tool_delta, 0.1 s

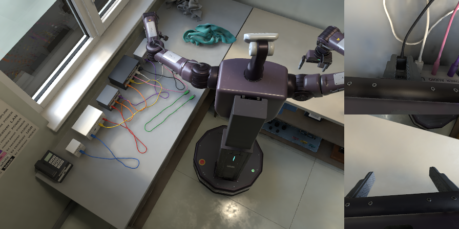R 642 1328 873, 0 100 0, -98 0 19, 110. L -232 1515 1208, -1 100 3, -49 2 -87, 19. Base. Camera 1561, -8 90 42, 100 8 0

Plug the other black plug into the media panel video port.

R500500500500500500500 L496501501500499499481 B500500500
